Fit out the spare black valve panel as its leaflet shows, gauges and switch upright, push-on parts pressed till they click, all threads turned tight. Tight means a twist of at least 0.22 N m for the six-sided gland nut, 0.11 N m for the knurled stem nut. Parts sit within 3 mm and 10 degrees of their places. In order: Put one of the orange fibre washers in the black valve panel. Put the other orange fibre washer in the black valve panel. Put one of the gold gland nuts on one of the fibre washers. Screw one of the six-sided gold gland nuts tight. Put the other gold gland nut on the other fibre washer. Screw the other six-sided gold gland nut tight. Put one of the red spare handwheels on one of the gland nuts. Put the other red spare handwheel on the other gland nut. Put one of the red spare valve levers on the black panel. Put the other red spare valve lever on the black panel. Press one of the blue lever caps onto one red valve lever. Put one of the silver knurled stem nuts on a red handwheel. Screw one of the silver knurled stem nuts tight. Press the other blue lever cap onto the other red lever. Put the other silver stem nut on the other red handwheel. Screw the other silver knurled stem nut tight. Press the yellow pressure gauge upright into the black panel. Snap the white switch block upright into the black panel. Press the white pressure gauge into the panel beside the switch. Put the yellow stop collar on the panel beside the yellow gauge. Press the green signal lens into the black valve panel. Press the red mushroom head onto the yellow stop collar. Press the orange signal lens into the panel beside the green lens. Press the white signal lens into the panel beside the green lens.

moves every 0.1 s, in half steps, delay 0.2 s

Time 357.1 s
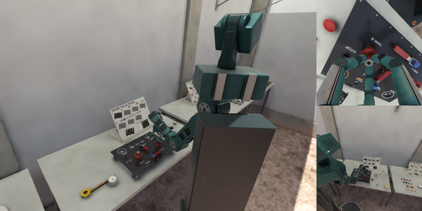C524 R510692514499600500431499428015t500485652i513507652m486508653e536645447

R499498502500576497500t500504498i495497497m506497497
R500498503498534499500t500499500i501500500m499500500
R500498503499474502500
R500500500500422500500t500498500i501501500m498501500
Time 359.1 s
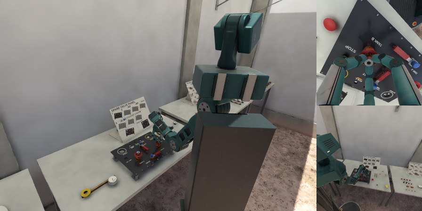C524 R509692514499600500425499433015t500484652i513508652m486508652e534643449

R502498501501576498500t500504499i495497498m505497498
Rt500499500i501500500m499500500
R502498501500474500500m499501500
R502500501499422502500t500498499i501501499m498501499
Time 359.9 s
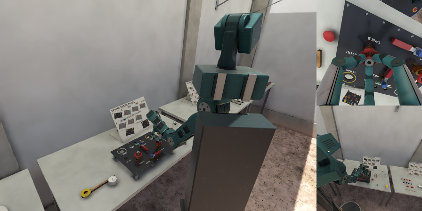C524 R509692514500600500428500431021t500481652i516509652m483510652e533642450

R500500500502390501500i501501500
R503500500502392501500t500501500i500500501m502499500
R502500501502428501500t500505500i497498501m505497500
R502500501
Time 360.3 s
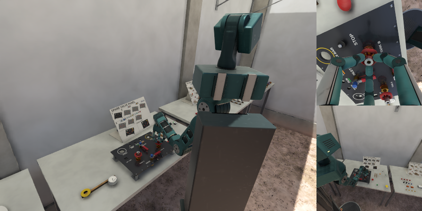C524 R509692514501600499500499400025t500479652i517510652m482511653e541648442

Rt500505500i495497500m505497500
Rt500499500i495497500m501500500
Rt500502499i497498498m504498498
Rt500506497i492495495m509495495
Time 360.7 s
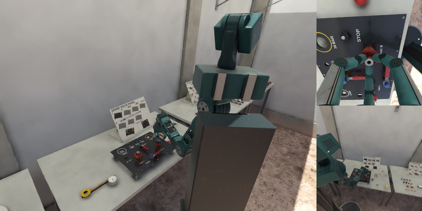C524 R509692514500600500522500402017t500483653i514508654m485509654e544650441

Rt500509496i490494494m512493494
Rm511494494
R500500500500502500500t500511495i487492493m514491492
R500500500500504500500t500516492i481489487m520488487
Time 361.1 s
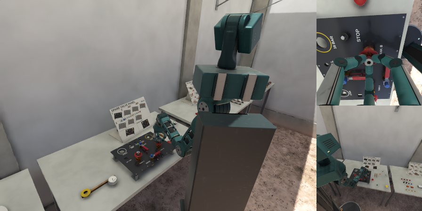C524 R510692514500600500522500402015t500484652i513508652m486508653e544650441

R500500500500516500500t500517492i480488487m521488487
R500500500500542500500t500517491
R500498500500564500500t500518491i480488487m521487486
R500498500500572500500t500520489i478487485m524485484
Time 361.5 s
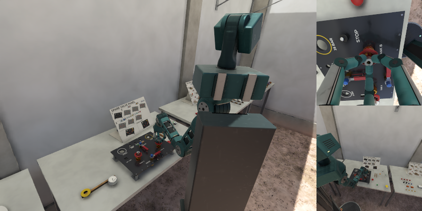C524 R510692514500600500507500400014t500484652i512507652m486508652e543649441

R499498502501566498500t500522487i475485482m526484481
R502498501501550498500t500523487i474484481m528483480
R502498501500534500500m527483480
R501500498500488500500t500523487m527483480
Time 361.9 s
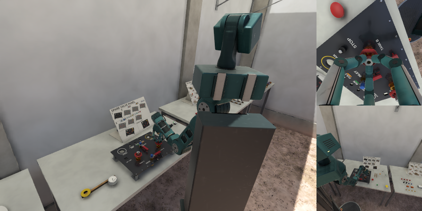C524 R509692514500600501466501406014t500484652i512507652m487508652e540648443

R501500498
R501500498500490500500
hold
hold
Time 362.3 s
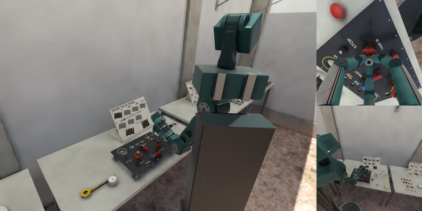C524 R509692514500600501468501405014t500485652i513507652m487508652e539647443

Rt500514493i483490490m517489490
Rt500502499i497498499m503498499
Rt500499500i501500500m499500500
R503500500t500499500i501501500m499501500
Rt500499499i501501499m499501499
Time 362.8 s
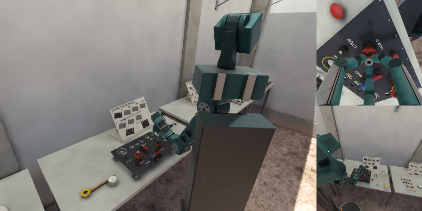C524 R509692514500600501468501405016t500483652i513508653m486508653e539647443

Rt500498499i502501499m499501499
R500500500t500496500i503502500m498501499
Rt500497500m498501499
R500492500t500499500m498501500
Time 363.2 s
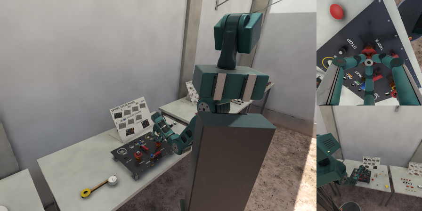C524 R510692514500600501467500405021t500481652i515509652m484510652e539647443

R500470500i502501500
R499454502
R499450502
R500460500t500499500
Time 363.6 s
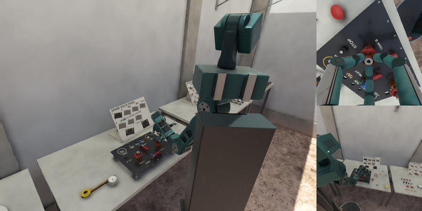C524 R510688514500600501467501405025t500479652i518510652m482511652e539647444

R500478500
Rt500499501
hold
hold
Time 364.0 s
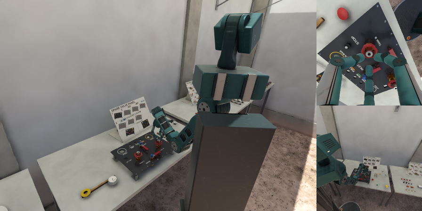C524 R510682514500600501467501405026t500478652i519511652m482511652e538646445

B500500503
B500500515
B500500531
R497500497 B500500541
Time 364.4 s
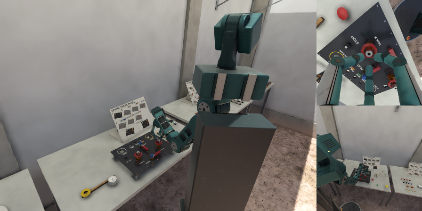C524 R508682513500600501469500405027t500478653i519511652m482511652e537646445

B500500536
B500500520
B504500508
R506500502 B514500507
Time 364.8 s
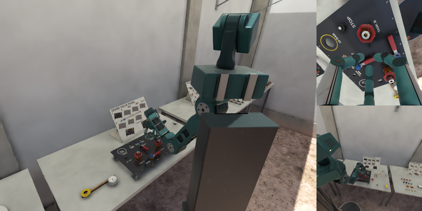C524 R496682508500600501478501402027t500478653i519511652m482511652e532646442

B526500513
B537501520
R495506509 B546501527
B554502531
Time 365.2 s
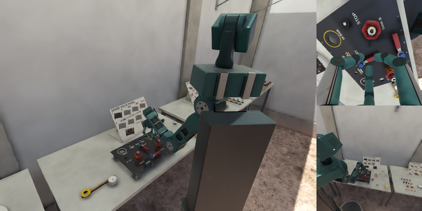C524 R493681512500600501481501402027t500478653i519511652m482511652e531646447

B561502535
B566502537
R499500502 B567502538
B567502539
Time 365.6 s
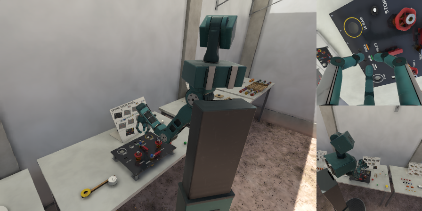C524 R475682532500600501492501400027t500478653i519511652m482511652e519646472

B565502538
B561502535
B554502531
B546501526
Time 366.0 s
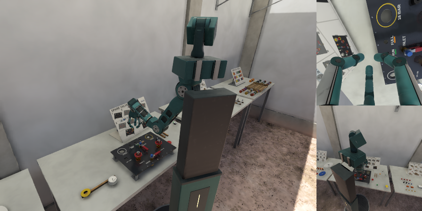C524 R458682547500600500502500400027t500478653i519511652m482511652e510646489

B537501520
B526501514
R504496495 B514500507
R504496495
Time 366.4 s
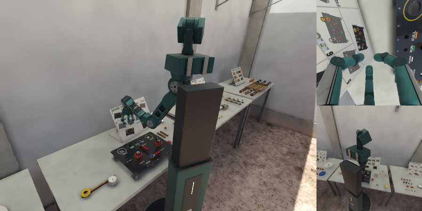C524 R443682558500600500510500400027t500478653i519511652m482511652e497646507

hold
hold
hold
hold
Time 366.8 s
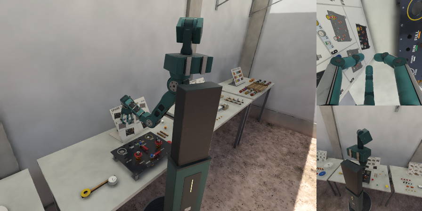C524 R443681558500600501510501400027t500478653i519511652m482511652e497646508

hold
hold
hold
hold
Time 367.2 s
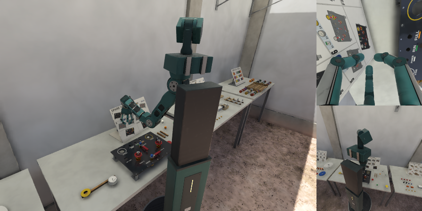C524 R442682559500600500510500400027t500478653i519511652m482511652e497646508

hold
R537506505500514500500t500498500i503502501m497502501
R576512509500528500500t500492500i508504501m492505501
R600516511500536500500t500487499i512507500m488507500
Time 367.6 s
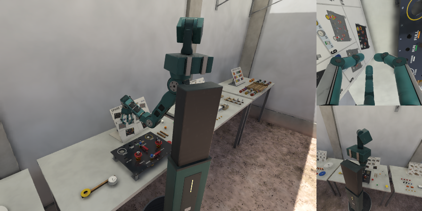C524 R445682559500600501506501400028t500477653i519511652m481511652e499647507

R608516512500540500500t500484500i515508500m485508500
R612516510500544500500t500487500i512507500m488507500
R610518511498546499500
R608518512498548499500
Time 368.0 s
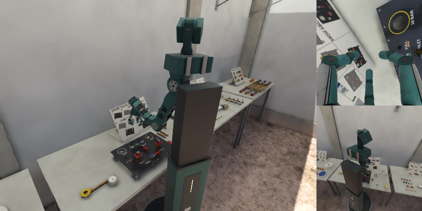C524 R465685561499600501481500402058t500462653i532518653m468518653e508651505

R608518512498550499500
R610516511500552497500
R610516511500552497500
R608516512501552498500
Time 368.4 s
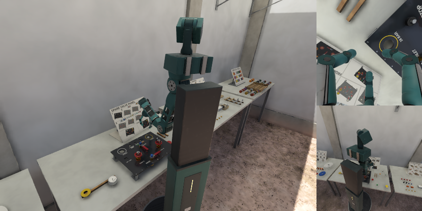C524 R491689564499600500443499418068t500457653i537521653m463521653e520655501

R608518512500554500500
R608516512498556499500
R610518511500558497500
R610518511500558497500
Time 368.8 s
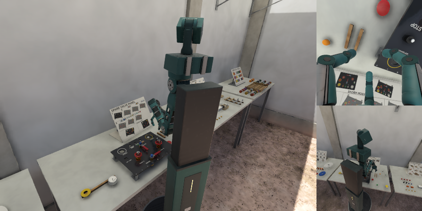C524 R514693566499600500416499446069t500457653i537521653m463521653e526656500

R609516510500558497500
R608516512500556497500
R609516513500556500500
R609516513500554500500
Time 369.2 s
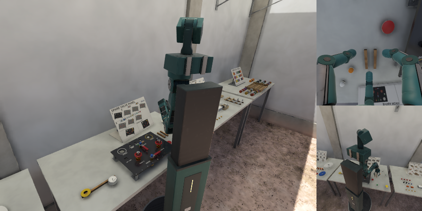C524 R538696569499600500401499486069t500457653i537521653m463521653e530655503

R609516513500554497500
R609516513500552497500
R609516513500550497500
R609516513500548497500
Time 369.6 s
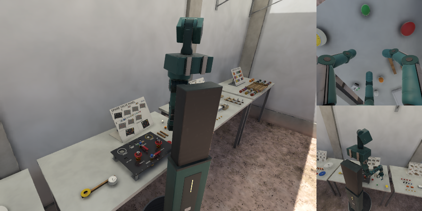C524 R558700571499600500402499522069t500457653i537521653m463521653e534654509

R608516512498546499500
R608516512500544500500
R602514512501542498500
R586512509500534497500
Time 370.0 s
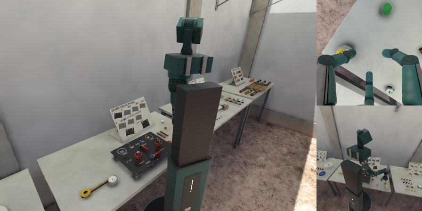C524 R581703573499600499416499554069t500457653i537521653m463521653e544649519

R565508507500524497500
R536504504501514498500
hold
hold
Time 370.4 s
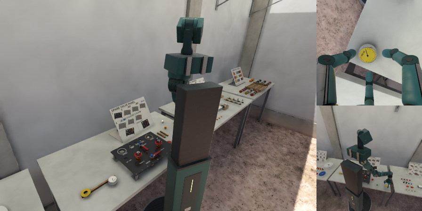C524 R599706575499600500431500572069t500457653i537521653m463521653e556641530

hold
R499494502500522500500
R502488501503544500500
R503484500515546497500
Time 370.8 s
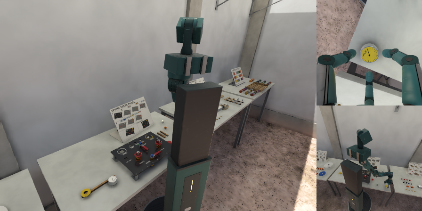C524 R598705575500600500435499576069t500457653i537521653m463521653e557640531

R500484497531538494500
R498486493542536491500
R496486492544540488500
R497488495543546492500
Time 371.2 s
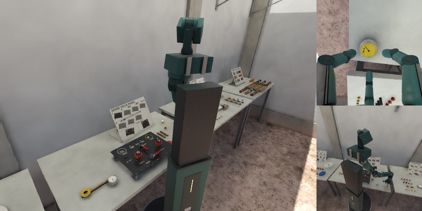C524 R599702576506598520462484591069t500457653i537521653m463521653e555645523

R497490497542550496500
R500490500538552501500
R498490499536554507500
R498490499532556511500
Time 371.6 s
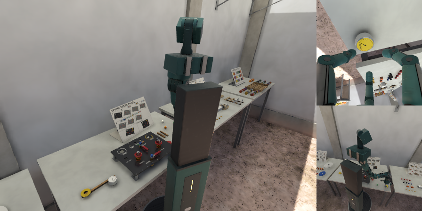C524 R599700575520589541489460591069t500457653i537521653m463521653e551650514

R497490497530556514500
R497492500527556517500
R497496500523558519500
R500502500516558524500
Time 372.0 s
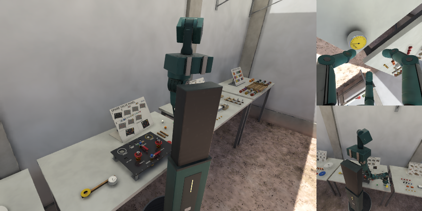C524 R598697576533580550534440573069t500457653i537521653m463521653e548653506

R500506503512558529500
R500510503508556530500
R502510501504556532500
R502510501500556534500
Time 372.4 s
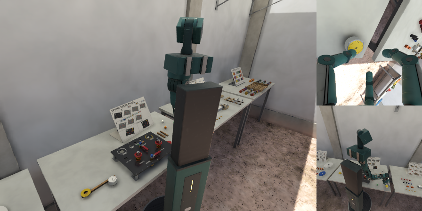C524 R598698576538582543571445544069t500457653i537521653m463521653e550652507

R500510503497556534500
R502510501493552536500
R503510503486550538500
R505510504479546540500
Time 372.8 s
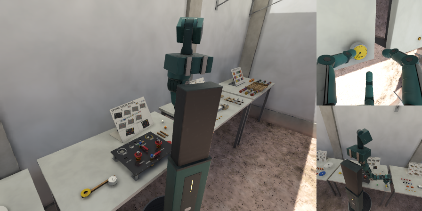C524 R598700576532590529592463515069t500457653i537521653m463521653e554651511

R505512504475540539500
R503508503475520534500
R504504501478500526500
R503500500482490521500
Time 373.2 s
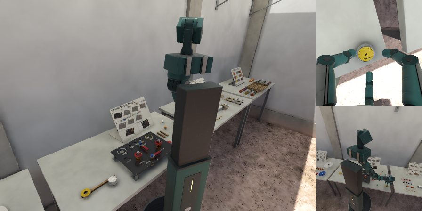C524 R598703576511599507599490488069t500457653i537521653m463521653e564643520

R502500501485492521500
R500504500495510509500
R498508499508530494500
R494512492510540488500
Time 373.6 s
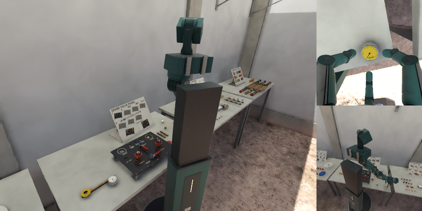C524 R599703576495600495599504489069t500457653i537521653m463521653e575631530

R495508496506540492500
R498506499501530498500
R502504501500514500500
hold
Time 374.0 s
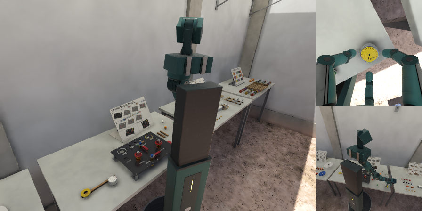C524 R598705575500600500593500463069t500457653i537521653m463521653e569640522

R500502500
hold
R498504499500506500500
R500514500500518500500
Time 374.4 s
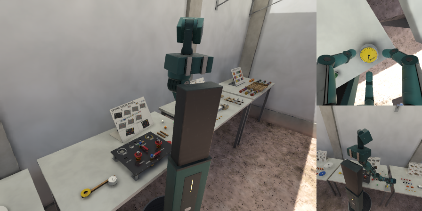C524 R598706575500600500593500462069t500457653i537521653m463521653e569640522

R502526501500526500500
R502532501500528500500
R502530501501522498500
R500526500501510498500
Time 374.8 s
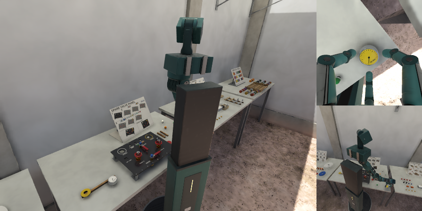C524 R599710576500600499585500448069t500457653i537521653m463521653e568641520

R498520499t500505500i495497500m505497500
R499514502
Rt500505500i495497500
R502502501t500505500i495497500m505497500
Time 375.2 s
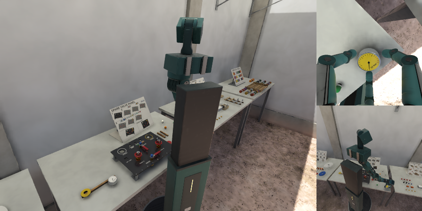C524 R598715576500600500583500444064t500460653i535520653m465520653e568641520

R500502500t500505500i495497500m505497500
R500502500t500505500i495497500m501500500
R500502500t500501500i495497500
Rt500506498i492496497m509495497
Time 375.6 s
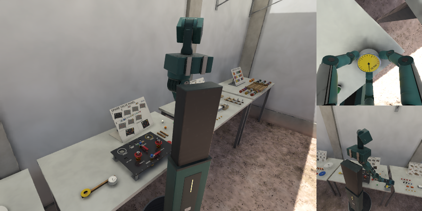C524 R599715576500600500583500444052t500465653i529517653m469518653e568641520

Rt500518493i479488490m524486490
Rt500528488i468482481m535480481
Rt500530486i465480478m537479478
R494486498t500529487i466481479m536479479
R485462496500502500500
